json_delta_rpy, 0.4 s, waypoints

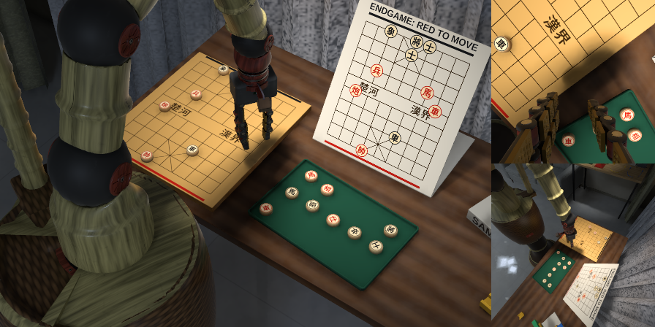R 466 240 132, 0 1 -100, 97 -22 0, 40. Base. Camera -164 -852 1449, 32 58 -75, 86 -51 -3

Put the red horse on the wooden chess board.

{"arm": {"position": {"x": 74.1, "y": -65.7, "z": -28.0}, "rotation": {"roll": 0.0, "pitch": -0.4, "yaw": -35.3}}, "base": {"forward": 0.1, "left": 0.0, "turn_left": 0.0}}
